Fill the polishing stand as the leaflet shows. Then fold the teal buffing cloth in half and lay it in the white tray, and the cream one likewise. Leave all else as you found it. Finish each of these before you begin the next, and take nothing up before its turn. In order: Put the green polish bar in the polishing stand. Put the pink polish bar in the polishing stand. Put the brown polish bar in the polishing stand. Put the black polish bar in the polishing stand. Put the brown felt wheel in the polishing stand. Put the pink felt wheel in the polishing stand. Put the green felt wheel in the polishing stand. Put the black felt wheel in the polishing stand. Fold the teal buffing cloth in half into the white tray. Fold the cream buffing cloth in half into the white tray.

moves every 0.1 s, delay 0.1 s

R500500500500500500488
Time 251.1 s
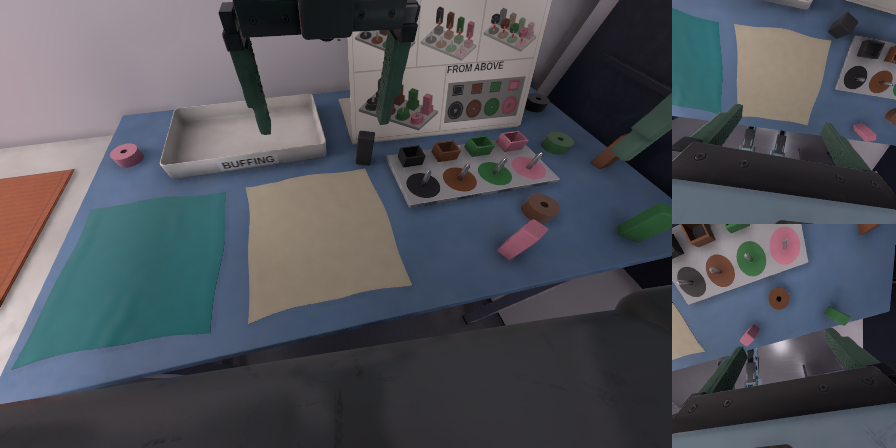C557 R594544311499600500599501514110e636502248 L494535310501600500599499514110e423495283

R504503501501505498500
R510508502501514494479
R521504500504521488500
R533495498509525481488
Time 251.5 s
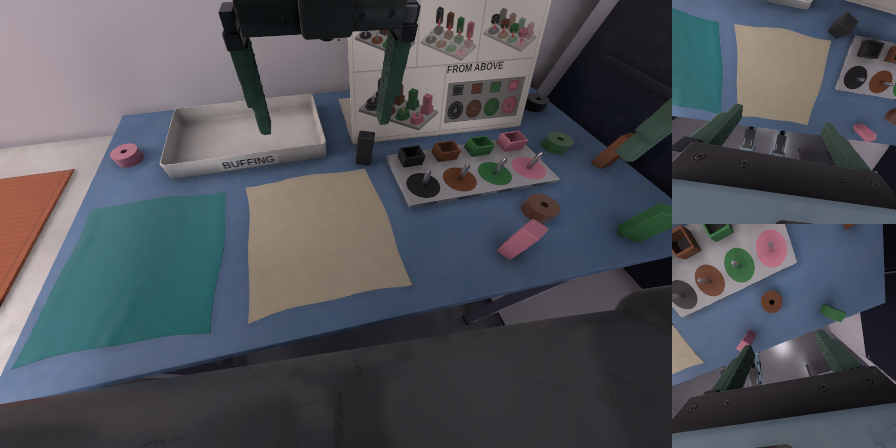C557 R597546311506600501600494499087e636502247 L494535310501600500599499514110e423495283

R544487495513526478500e497485477
R553483491515527477487e490472466
R555492490513525485500e495484465
R551511492510520497500e507511472
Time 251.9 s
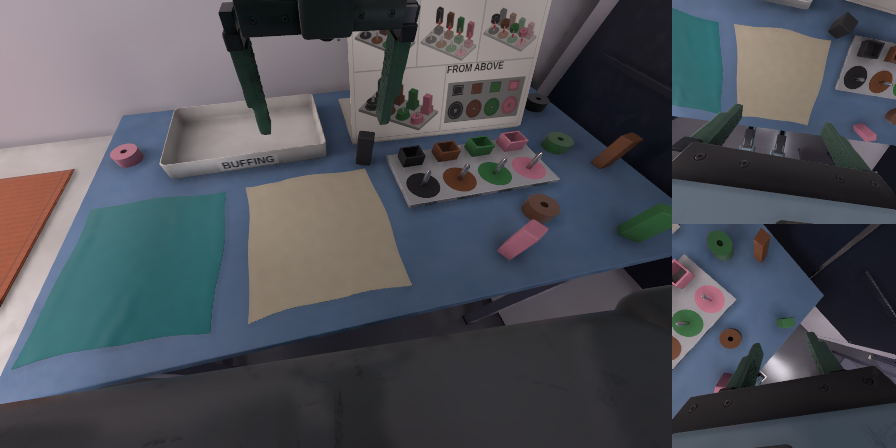C557 R617541309539591511585469458062e634495238 L494535310501600500599499514110e423495283

R533534498503511511500
R510551503494501525500
R496550505491495528500
R493538505492495522500
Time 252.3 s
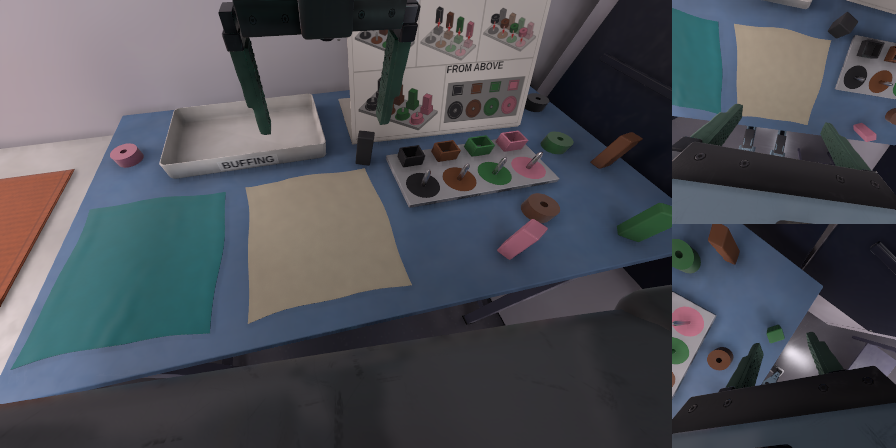C557 R628557308518598506584488448062e639505230 L494535310501600500599499514110e423495283

R495523502495497514500
R497511501498498507500
R499503500
hold
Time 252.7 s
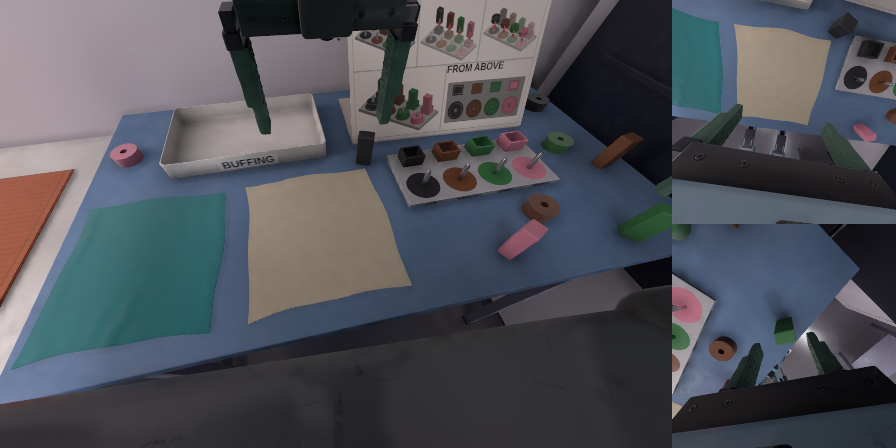C557 R626566309500600500588500452062e642512233 L494535310501600500599499514110e423495283

hold
hold
Re502507501
Re504515502
Re505520502
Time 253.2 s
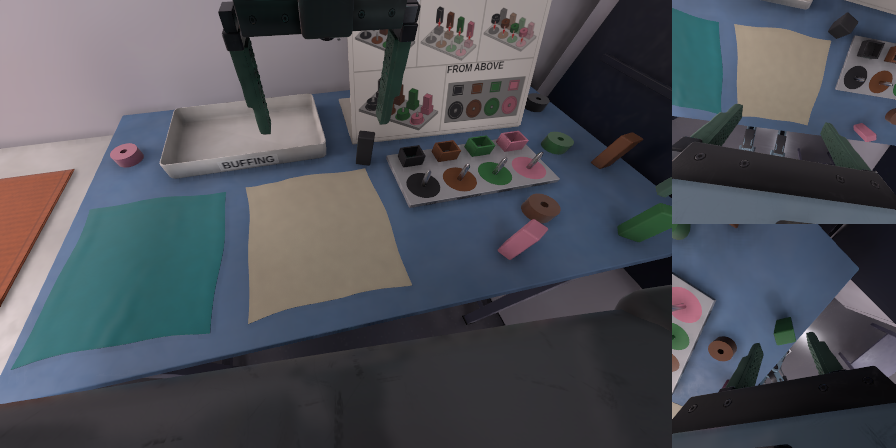C557 R626566309500600500588500452062e642513233 L494535310501600500599499514110e423495283

Re504519503
Re503516503
Re503516502
Re502514504
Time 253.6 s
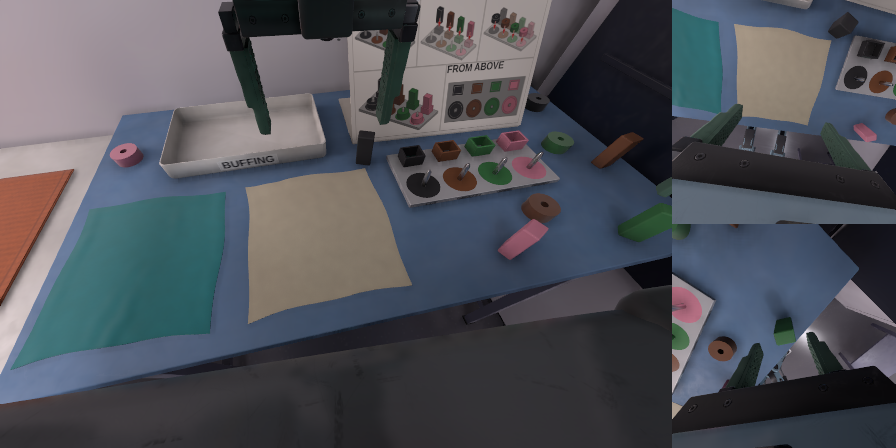C557 R626566309500600500588500452062e644521234 L494535310501600500599499514110e423495283

R501501500e501511504
Re501510503
Re501510502
Re501509502
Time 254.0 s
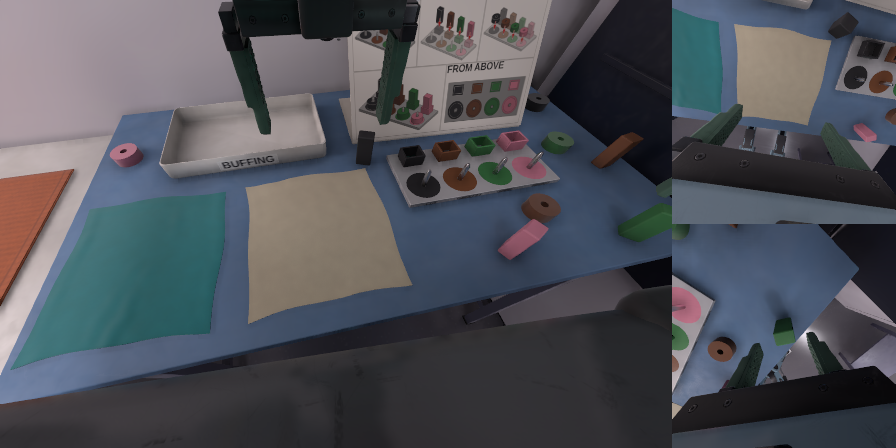C557 R626566309500600500588500452062e645526235 L494535310501600500599499514110e423495283

hold
Re501508502
hold
Re501508503
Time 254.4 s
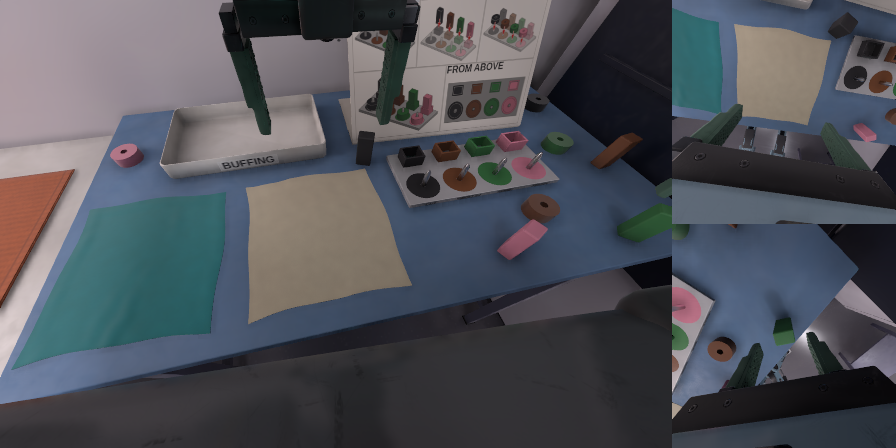C557 R626566309500600500588500452062e645530236 L494535310501600500599499514110e423495283

R500501500
Re501506502
hold
hold
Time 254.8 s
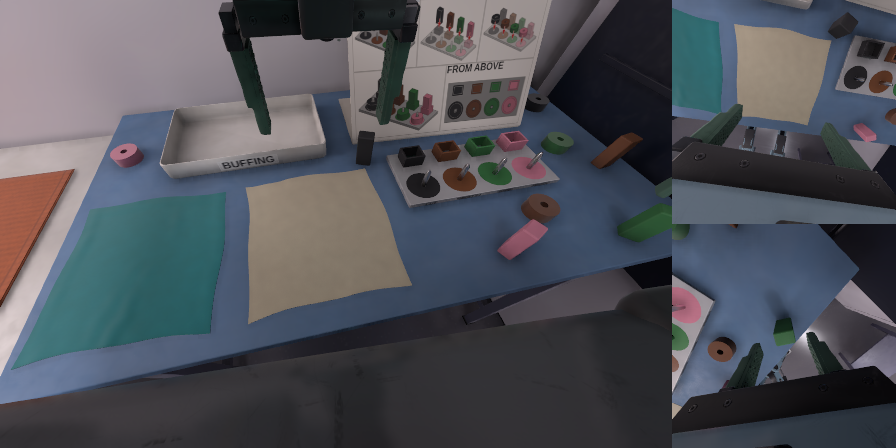C557 R626566309500600500588500452062e645533237 L494535310501600500599499514110e423495283

hold
R500502500
R500511499
R500520499500501501497
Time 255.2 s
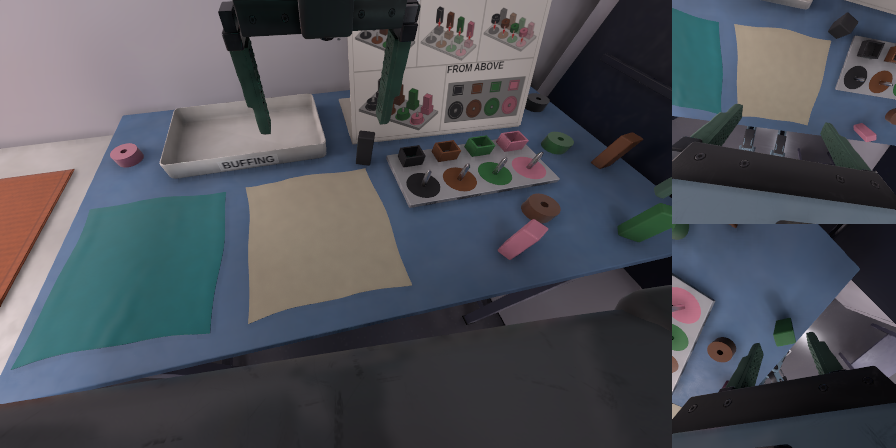C557 R626567309500600500588500452062e645533237 L494535310501600500599499514110e423495283

R500525499e502505493
R500525500500500500487e500504495
R500521500
R500516500500500500460
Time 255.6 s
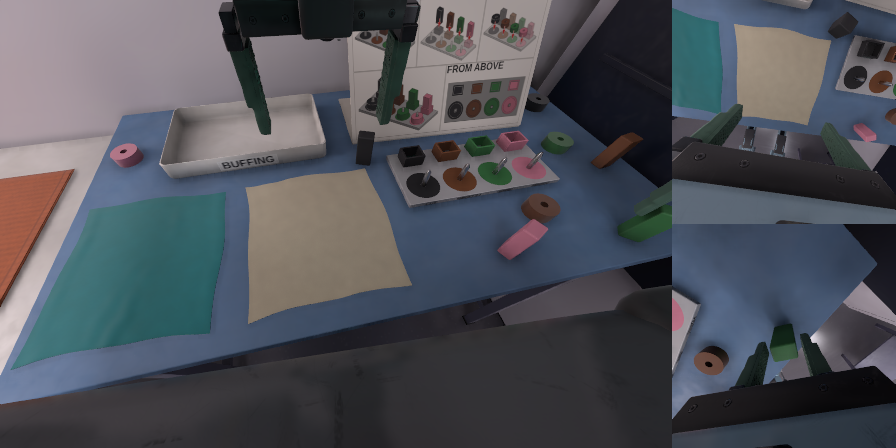C557 R626577309500600500588500452046e645534235 L494535310501600500599499514110e423495283

R500508500501500500460
R500503500500500500468
hold
R499500500
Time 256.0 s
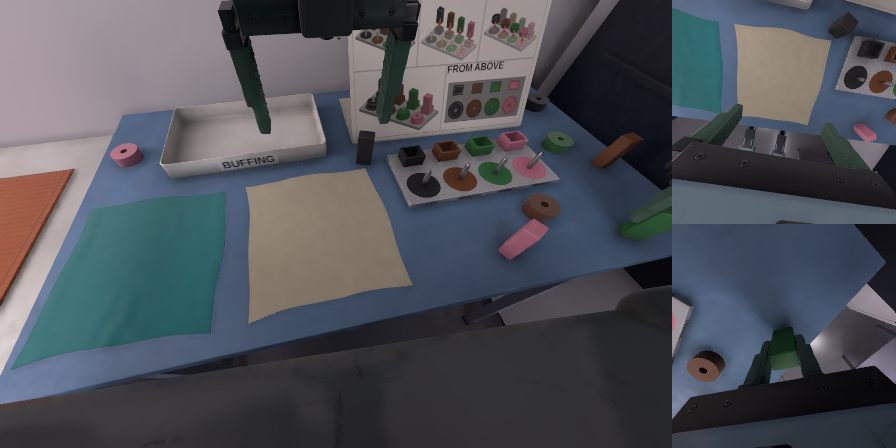C557 R627580309500600500587500452032e645534234 L494534310501600500599499514110e423495283

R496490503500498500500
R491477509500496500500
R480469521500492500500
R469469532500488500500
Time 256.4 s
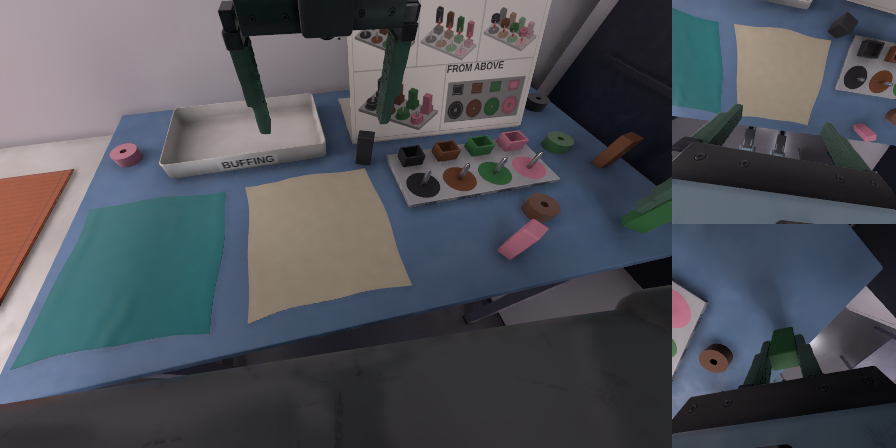C557 R623573312500600500590500455032e645534237 L494534310500600500599499514110e423495283

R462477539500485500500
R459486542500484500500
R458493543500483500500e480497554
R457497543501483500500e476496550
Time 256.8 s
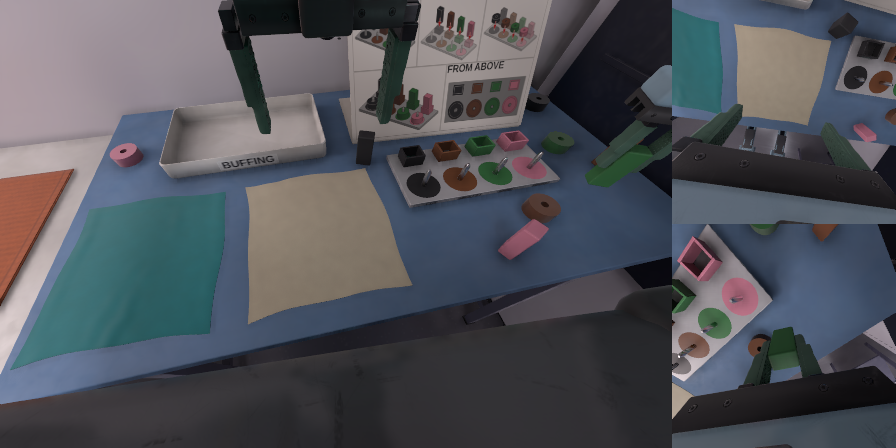C557 R606564329500600499597500477032e640534259 L494535310500600500599500514110e423495283

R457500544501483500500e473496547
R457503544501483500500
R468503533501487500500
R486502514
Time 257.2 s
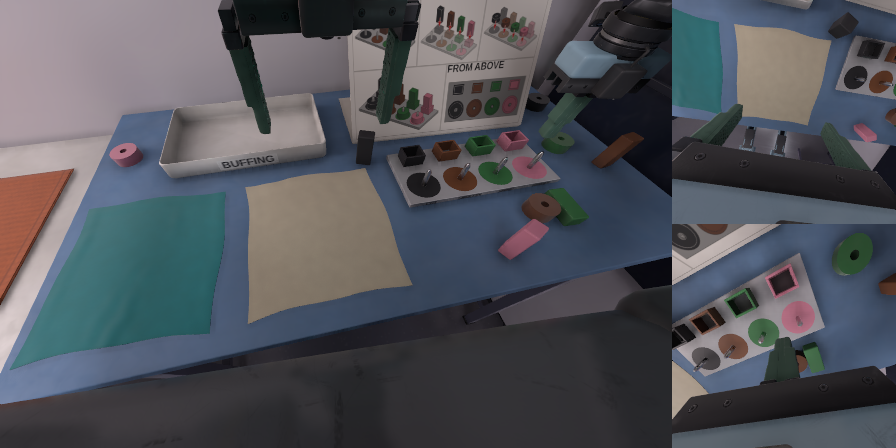C557 R588564347500600500600500503000e627532281 L494534310500600500599500514110e423495283

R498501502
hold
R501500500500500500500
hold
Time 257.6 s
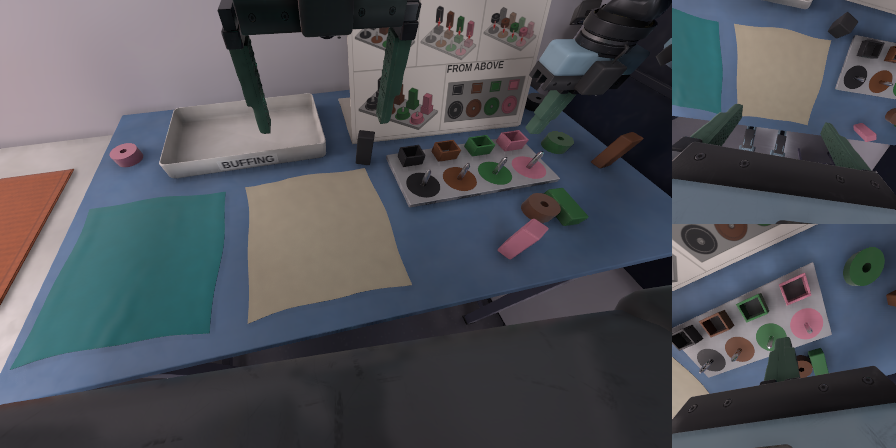C557 R586565349500600500600500505000e624532285 L494534310500600500599499514110e423495283

hold
R503502494500508500513
R506505488500517500530
R509507485500523500500
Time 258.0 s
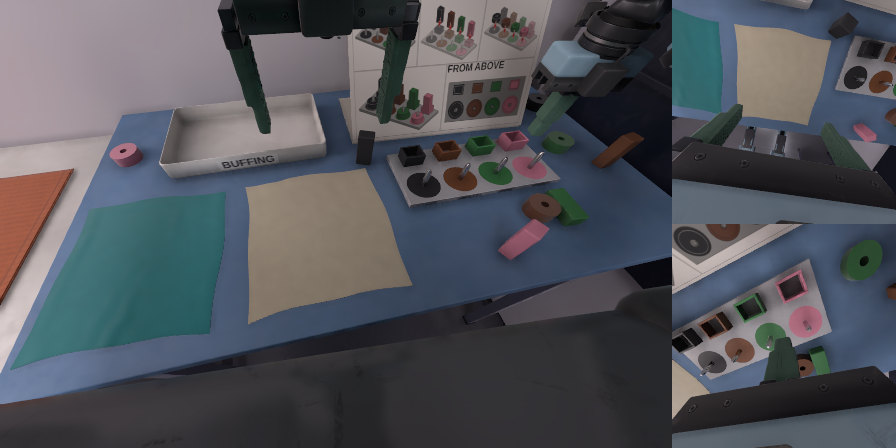C557 R586565348500600500600500500000e625532284 L494534310501600500599499514110e423495283

R510508483500526500534
R510508482500527500500
R510508482499527500521
R510508482499527501500
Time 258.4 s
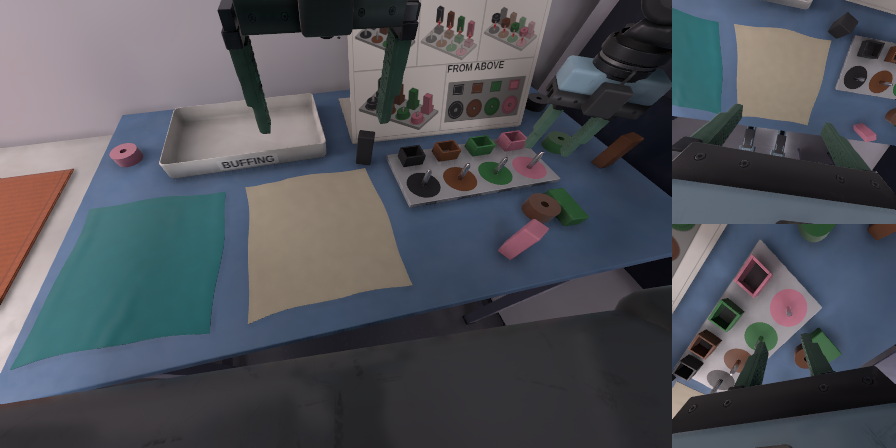C557 R591569340500600500591500459054e630534277 L494534310501600500599499514110e423495283

R510508482500528501515
R511509479500532500500
R513509477500535500512
R513510477500535500500
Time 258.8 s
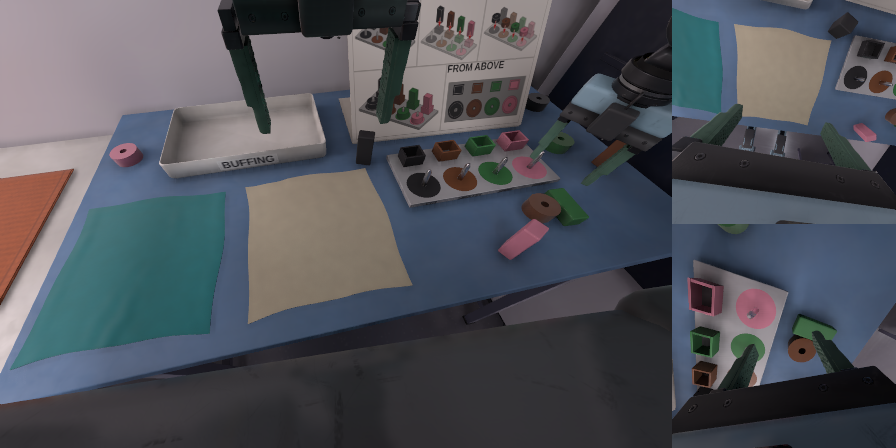C557 R596573331500600500563500422083e636535269 L494534310501600500599499514110e423495283

R512510478499534500506
R510508482499527500500
R507505488500518500500
R503503493500510500500
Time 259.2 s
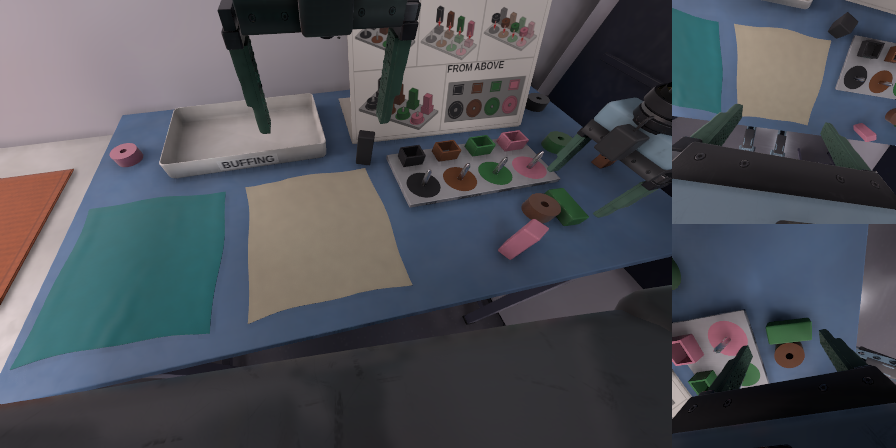C557 R601576323500600500523500403094e640536258 L494534310501600500599499514110e423495283

R502501497500505500500
hold
hold
hold
R501512500499500500497
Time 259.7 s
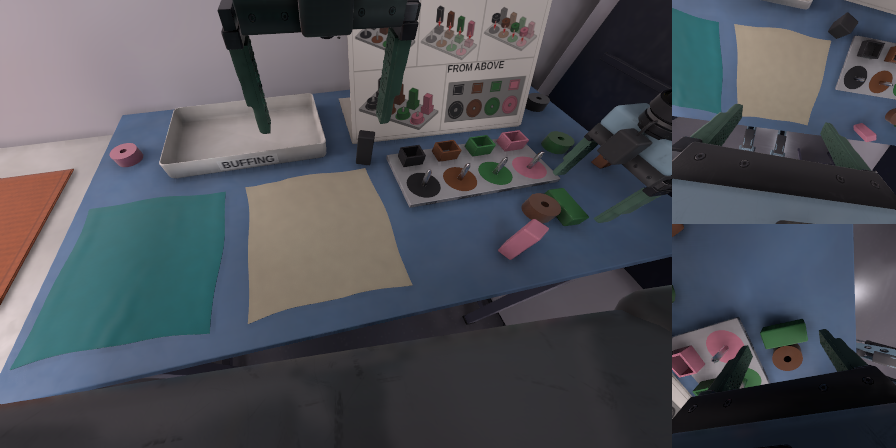C557 R602577322500600500516500401094e641536256 L494534310501600500599499514110e423495283

R502523500499501501490
R502524500
R501519500500500500460
R500511499500500500460
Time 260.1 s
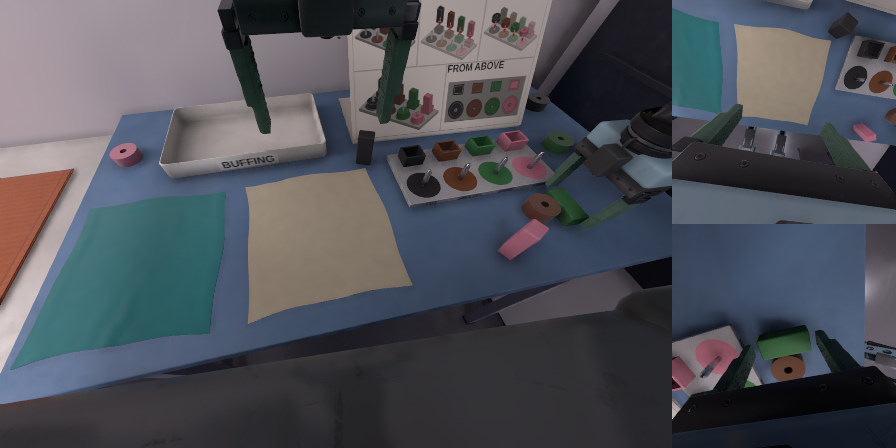C557 R602584322500600499515499401084e641537255 L494534310501600500599499514110e423495283

R500504500500500500460
R500503500500500500490
R501502500500499500490
R508498499500494500490
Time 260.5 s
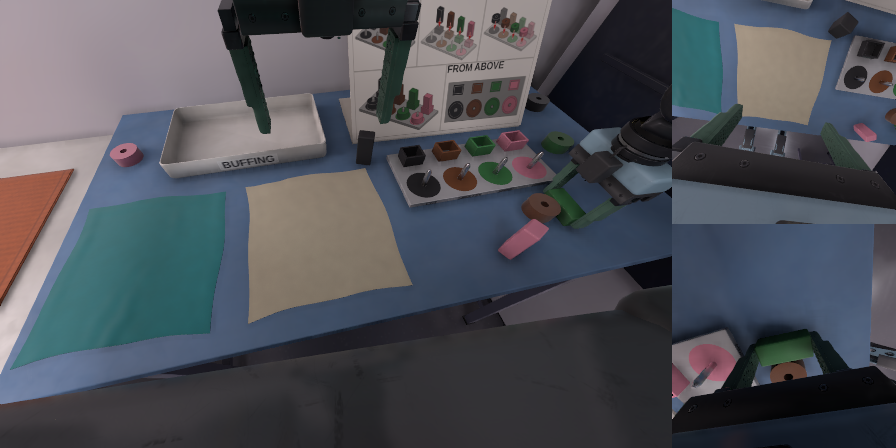C557 R602587322500600499515499401069e642537255 L494534310501600500599499514110e423495283

R516494499500486500500
R519494499500478500500
R518497499501473500500
R515500499501476500500
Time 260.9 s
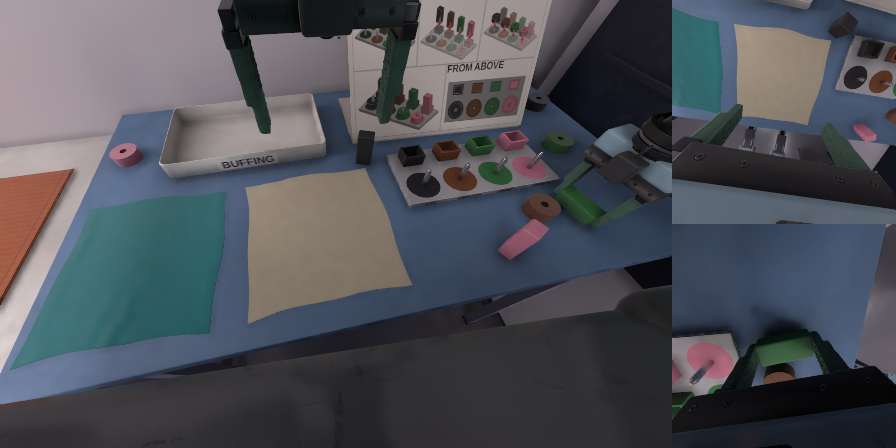C557 R609585321500600499539499408069e642536252 L494534310501600500599499514110e423495283

R512501500500481499500
R509504500500488499500
R507507500500494500517
R504505500
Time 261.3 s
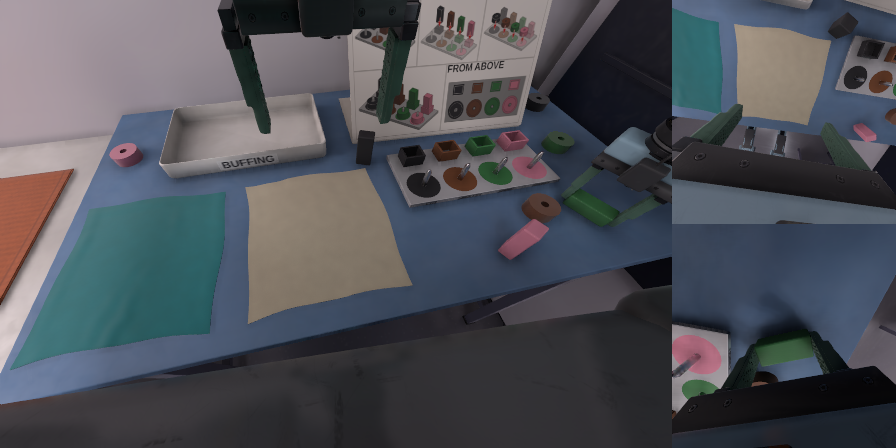C557 R614586321500600500561500421069e643536249 L494534310501600500599499514110e423495283

R502503500
hold
R500498500
R500486499
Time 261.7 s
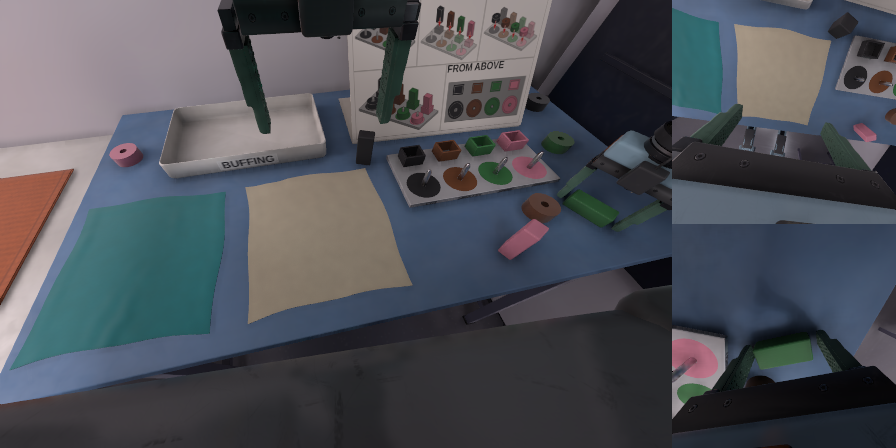C557 R615587321500600499562500421086e643536249 L494534310501600500599499514110e423495283

R500476499500502501495
R499481498498513507500
R499491498496524512495
R499496497495530515500
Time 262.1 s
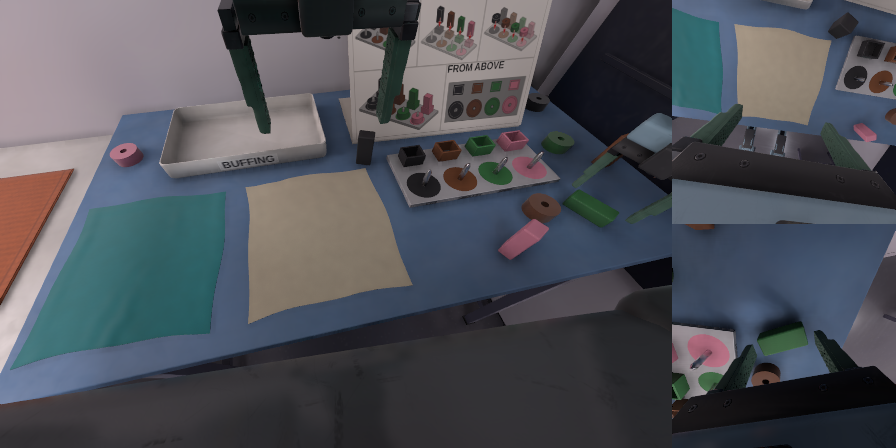C557 R614580321496600499555501416081e643535249 L494534310501600500599499514110e423495283

R498497497496532516495
R499497497496532516500
R499497497496531516497e503501481 Le500500500
R499497499500531516500
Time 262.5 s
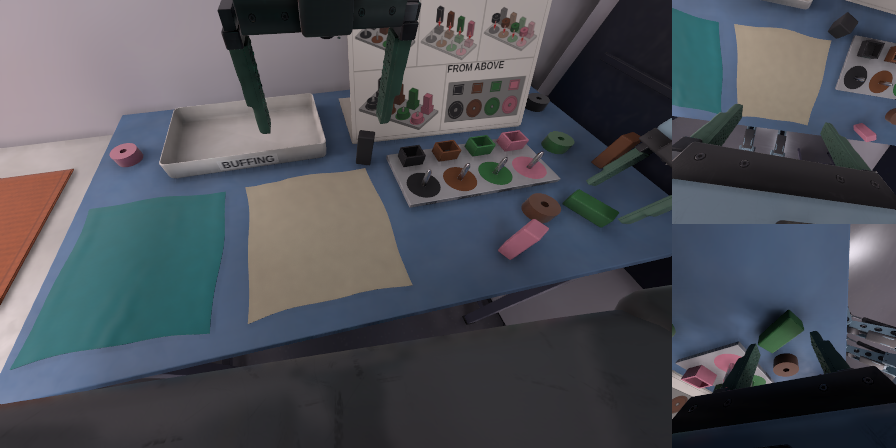C557 R614578319469595501504502400068e644534243 L494534310501600500599499514110e423495283

R500496501504531516500
R501497500506531515500
R501496501508531515495
R502496502508531514500e498501459
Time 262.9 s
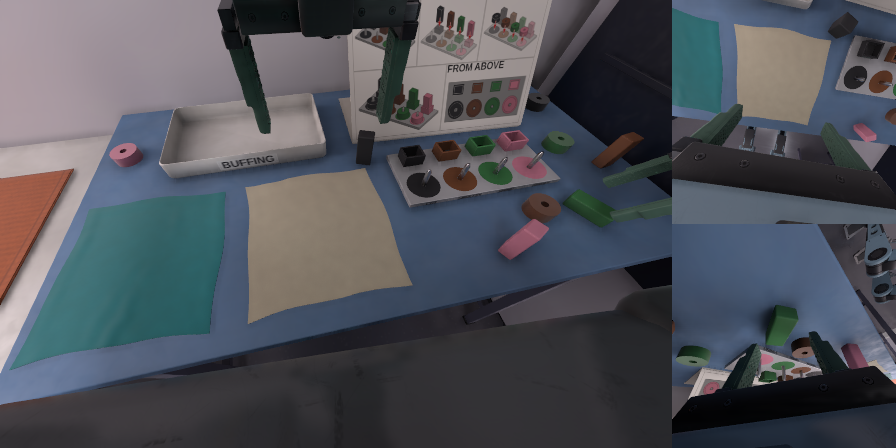C557 R614577319454585525457503410063e645533230 L494534310501600500599499514110e423495283

R502496502508529513500e496501463
R502497501506523511500e496500471
R502498500504515507500
R501498501503508504500
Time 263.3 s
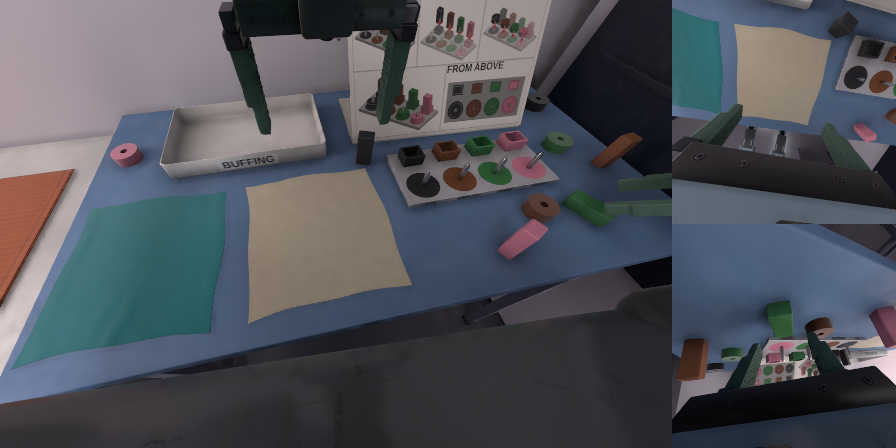C557 R615576320455573552425501434063e644534215 L494535310501600500599499514110e423495284

R501500500501504502500
hold
hold
hold
R498512500500501499500
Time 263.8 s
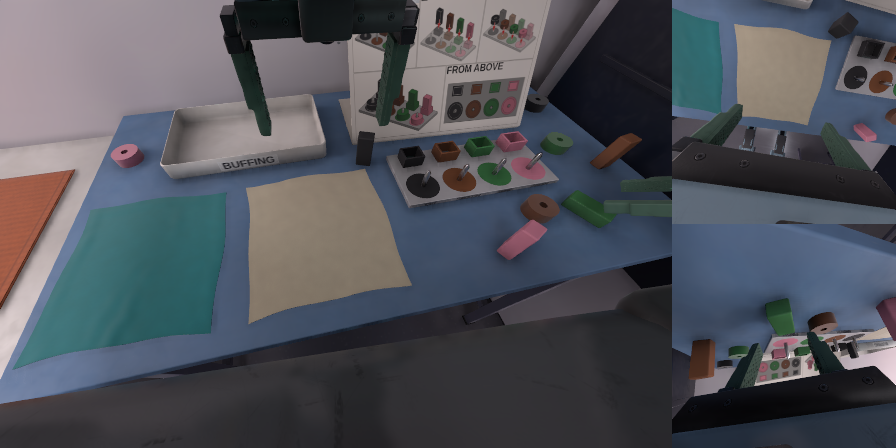C557 R615576320456571555422500438063e643534212 L494535310501600500599499514110e423495284

R496524500500502499483
R497525500
R499520499500500500460
R501511499500500500460
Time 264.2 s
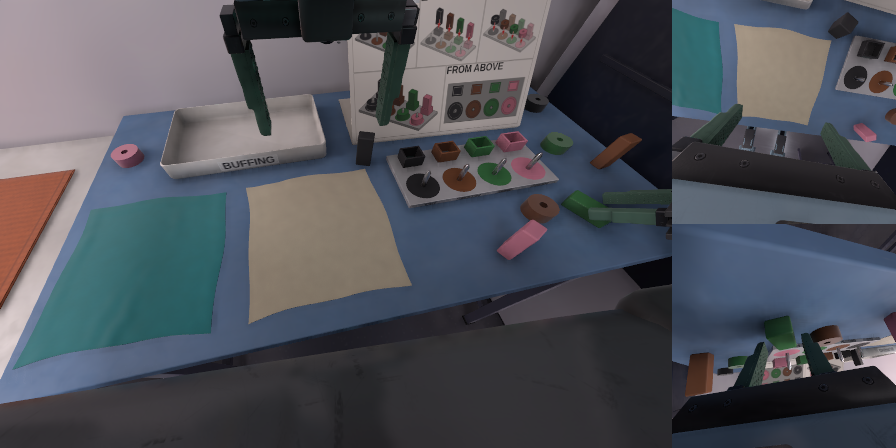C557 R614584320457571556420500439046e644533213 L494535310501600500599499514110e423495283

R500504500500500500467
hold
R500501499
R500490499
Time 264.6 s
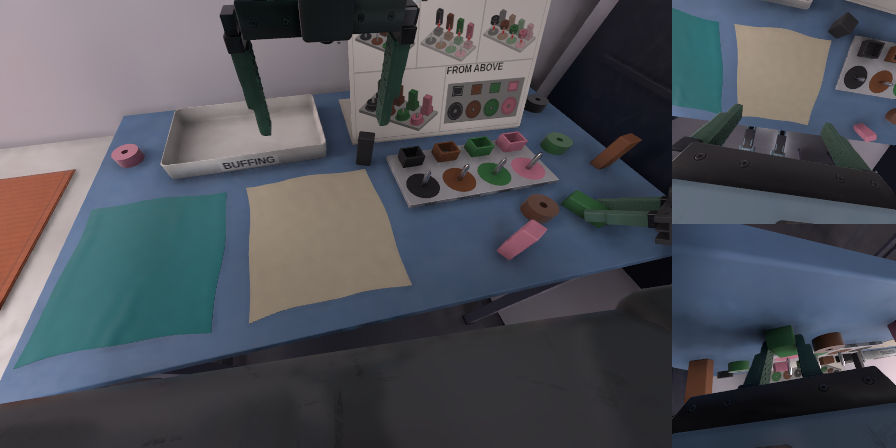C557 R615586320458571556421501439032e644533213 L494535310501600500599499514110e423495284

R500476500499499499500
R496470503499492495500e501500508
R491472506498485491500e504503520
R487478510496478486500e505502536
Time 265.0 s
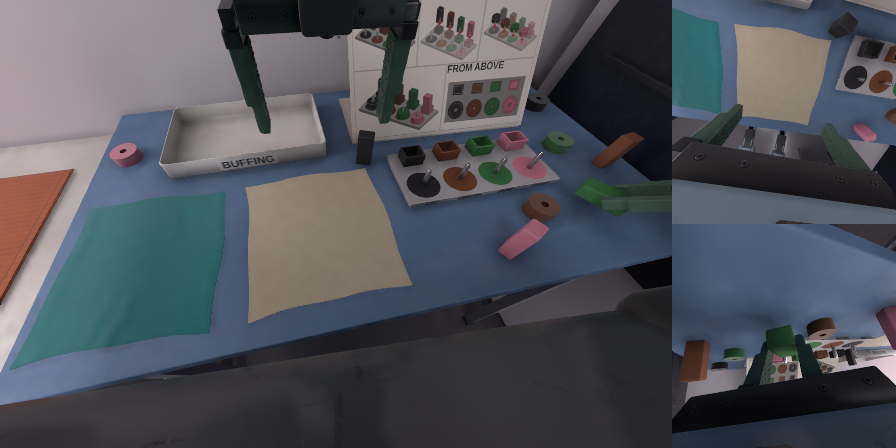C557 R613575321457574552426503433032e644531214 L494534310501600500599499515110e423494283

R485483513496472482500e504499548
R483488512495470480500e502504553
R485485513496470480500
R487488513495470480500
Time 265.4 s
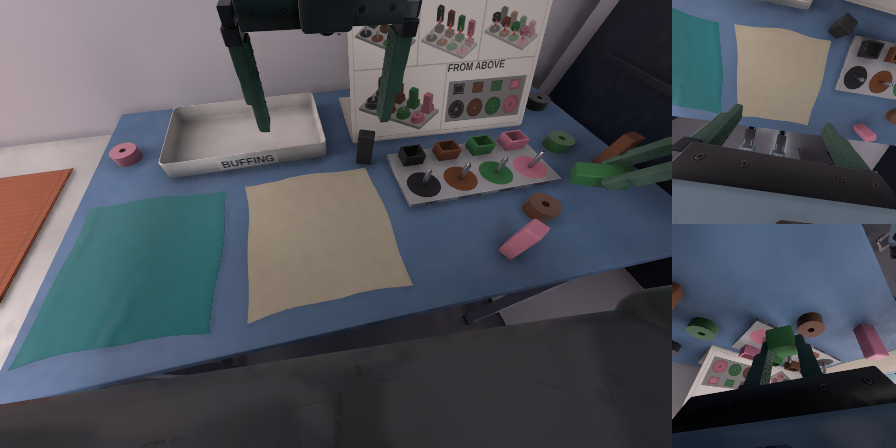C557 R607569325460586532456513411032e645533232 L494534310500600500599499514110e423494283

R487492513495470481500
R486495514495470481500
R486498515495470480500
R486500516496470480500
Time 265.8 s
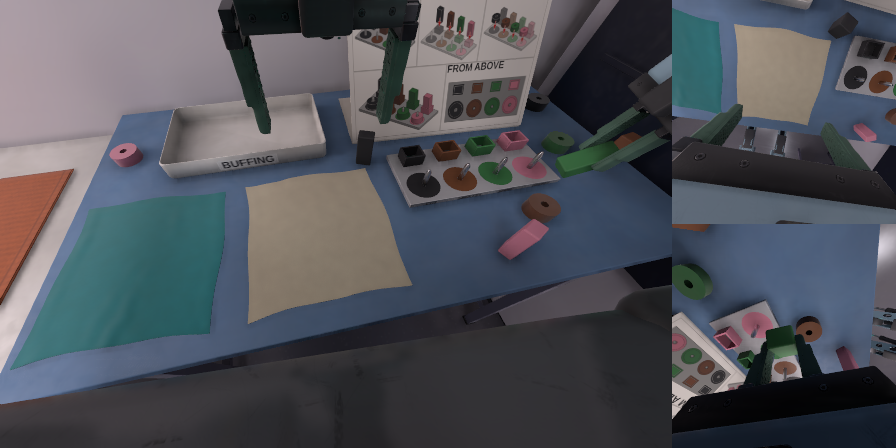C557 R600565331481598508511510401032e641534256 L494534310500600500599500514110e423495283

R485500517498470481500e480498541
R485500518506470484500e487496524
R486499519515470489500
R486499520518470491500
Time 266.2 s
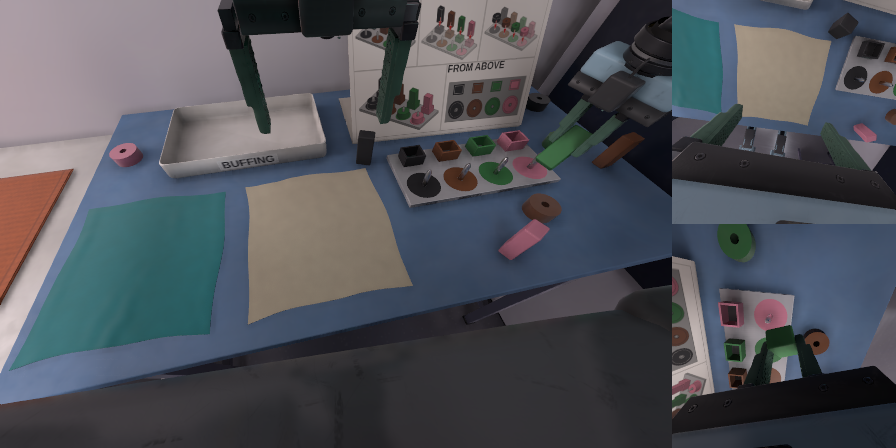C557 R594565339504600509555505417032e633534273 L494534310501600500599499514110e423495283

R484499521518470491500
R482499521518470491500
R482498520518469492500
R484498518518469492500
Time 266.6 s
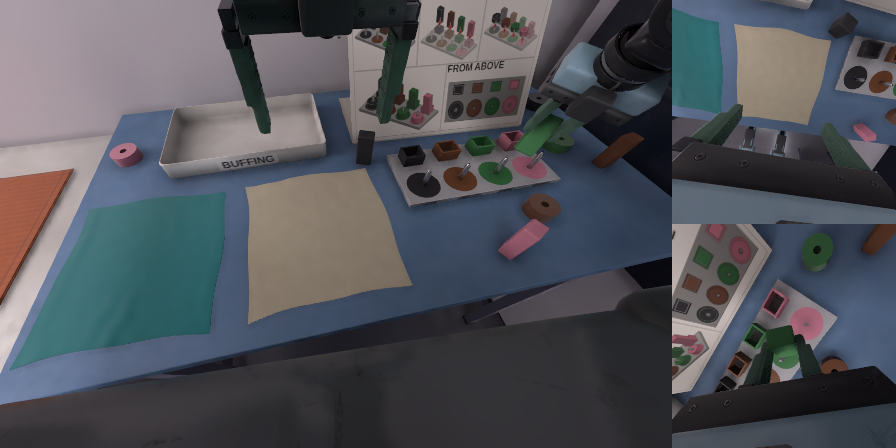C557 R587564348506592538588513454032e634535272 L494534310501600500599499514110e423495283

R485500517519470491500
R482502519518471492500
R478505520516472492500e503502495
R483505516513479494500
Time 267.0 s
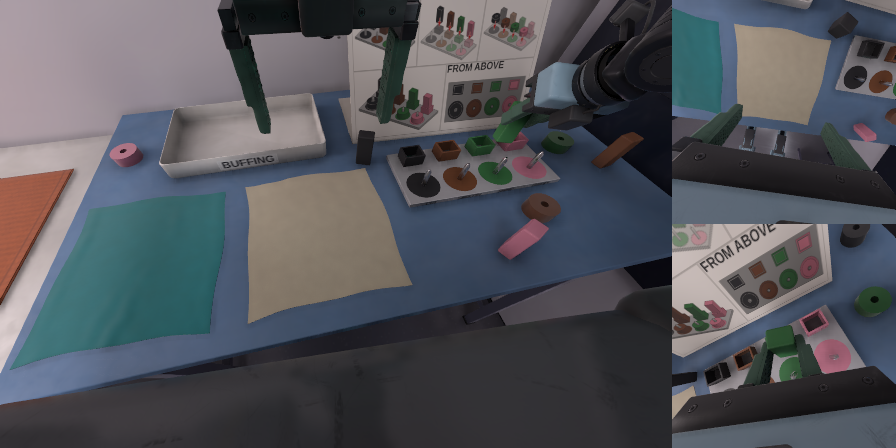C557 R579565357494578562600507500032e636537269 L494534310501600500599499514110e423495283

R490503510509487497500
R495502505505492498500
R497501502502495499500
R498501501501498500500
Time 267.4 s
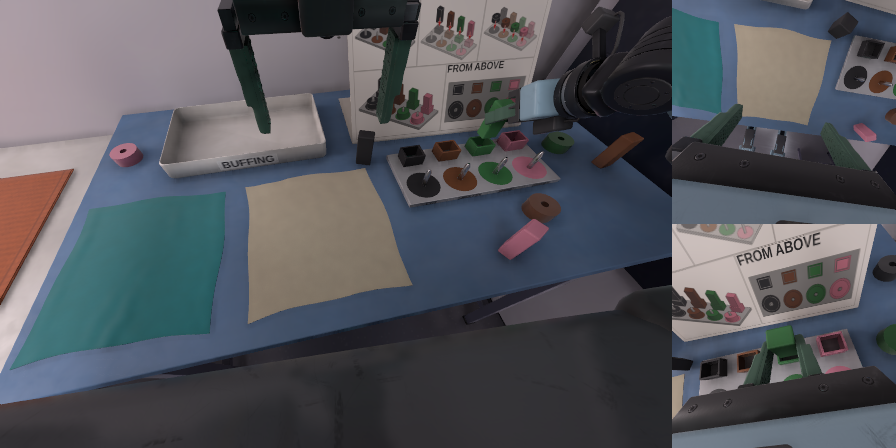C557 R575566361486571569598500520032e636538268 L494534310501600500599499514110e423495283

hold
hold
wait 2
R501503498
R501508497
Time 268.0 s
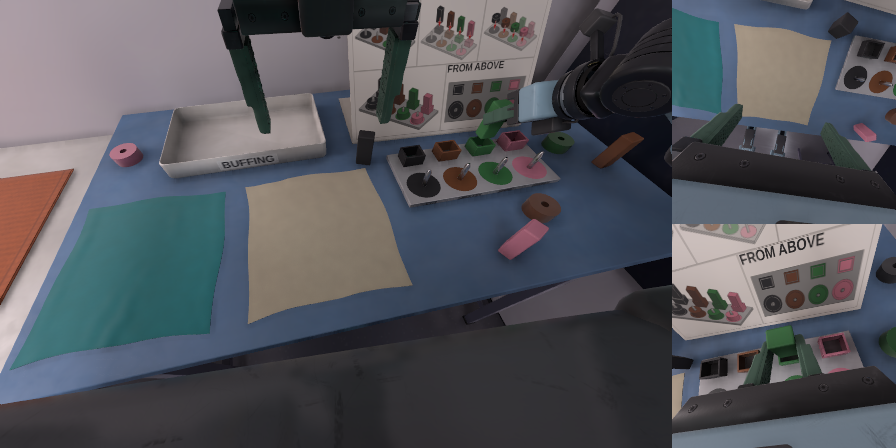C557 R574566361485571569598500521032e636538268 L494534310501600500599499514110e423495283

R501510498
R500511499
R500514499
R500517500
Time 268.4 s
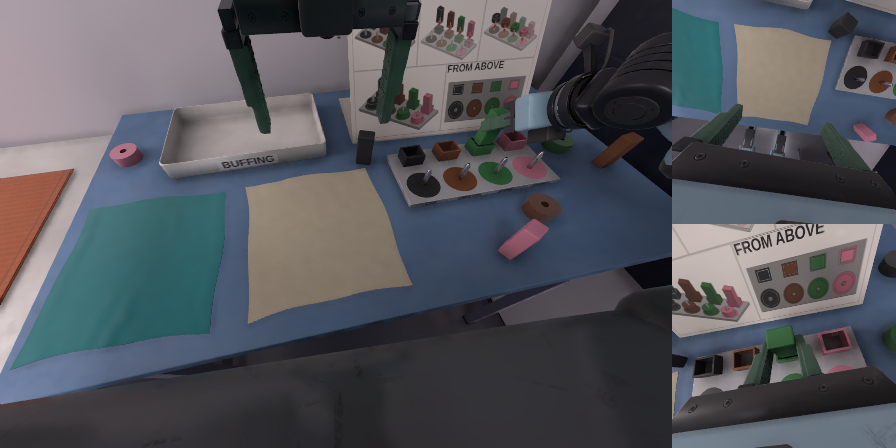C557 R575570360485571569598500521032e637539267 L494534310501600500599499514110e423495283

R500512500
hold
hold
hold
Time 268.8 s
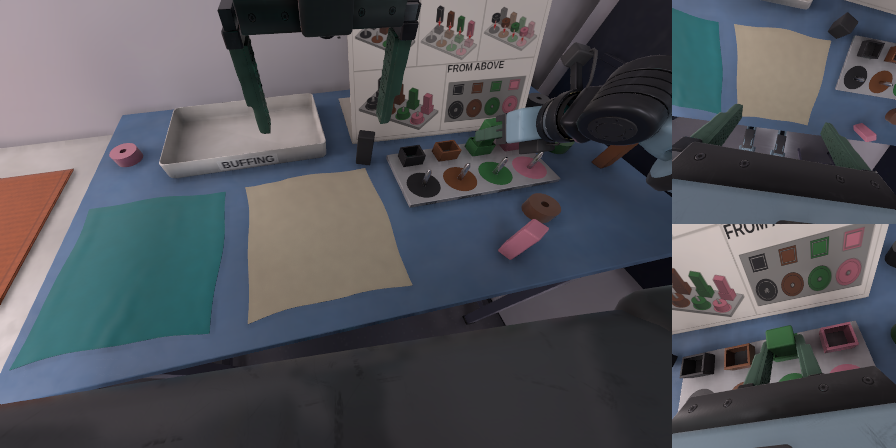C557 R575575360485571569598500521032e637540266 L494534310501600500599499514110e423495283

R500500500500500499515
hold
hold
hold
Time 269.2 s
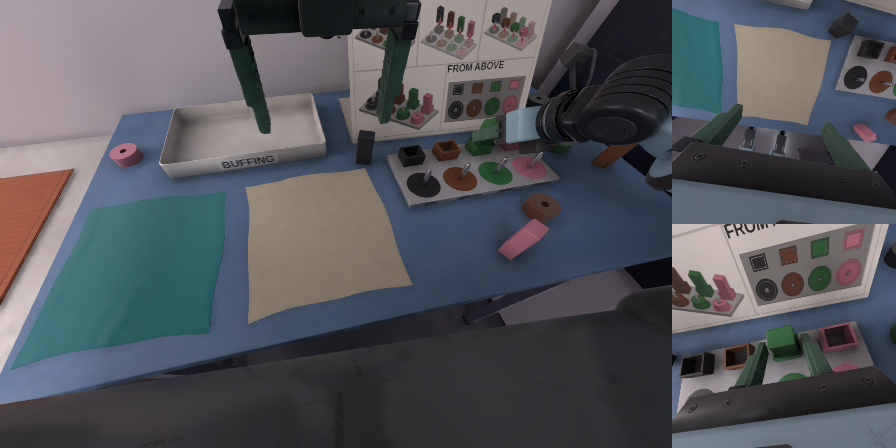C557 R575575360486571569598499521047e637540266 L494534310501600500599499514110e423495283

R500492500
R500479500
R499474490496498499503
R497478473490494497500
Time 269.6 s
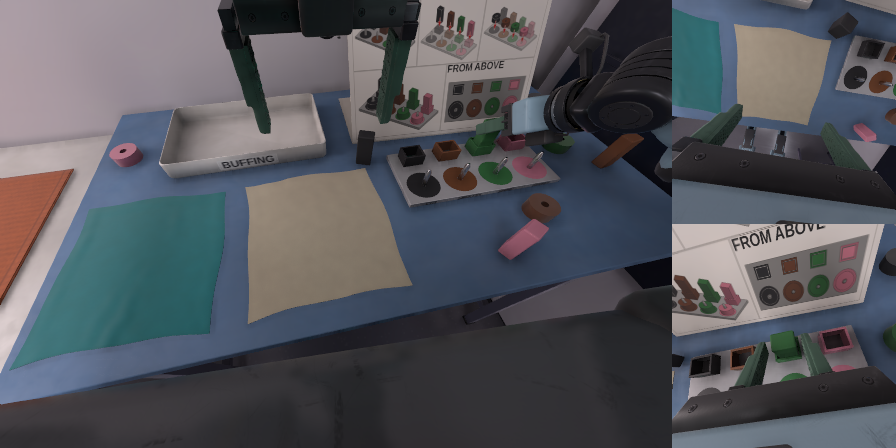C557 R574569360485571569598499521047e637539267 L494534310501600500599499514110e423495283

R495488455484490494505
R494497442479487493500
R493501436476486491503
R494502434476485489500e501492500
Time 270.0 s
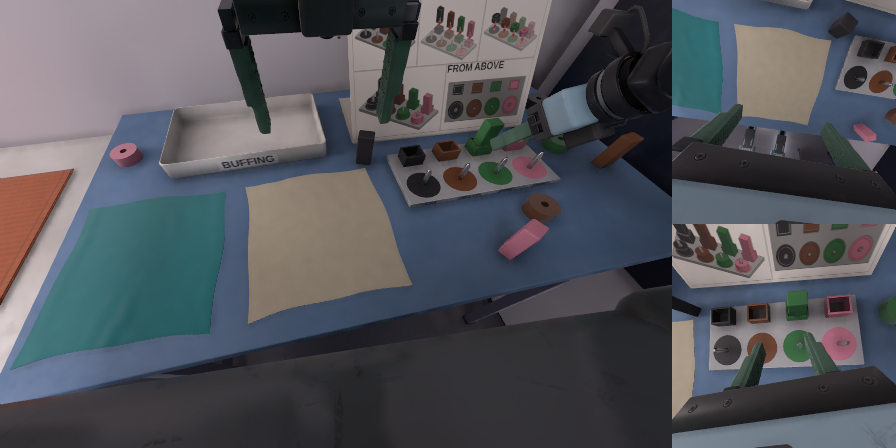C557 R572565339483587546593499537058e638536264 L494534310501600500599499514110e423495283

R495502434477485488503e499491504
R496502435478485488500
R497501443480487489500
R498500458485491491500
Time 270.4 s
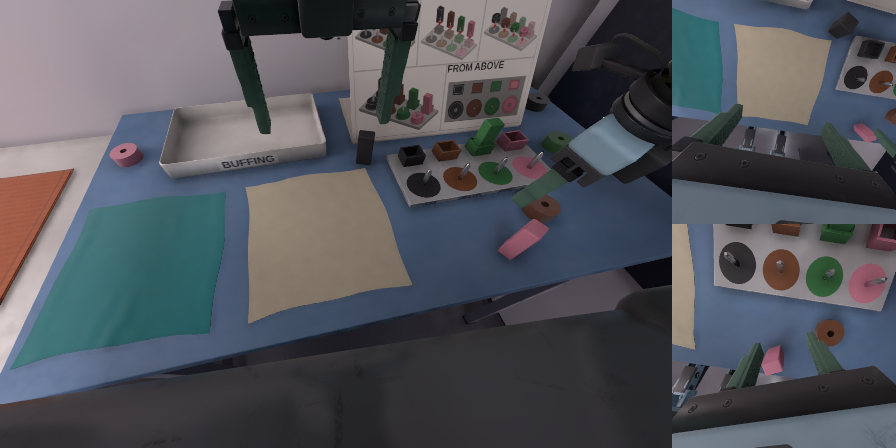C557 R570565311493599512582498557061e638533265 L494534310501600500599499514110e423495283

R499501474490494494500
R499501488495497497500
R500500496
R500500499
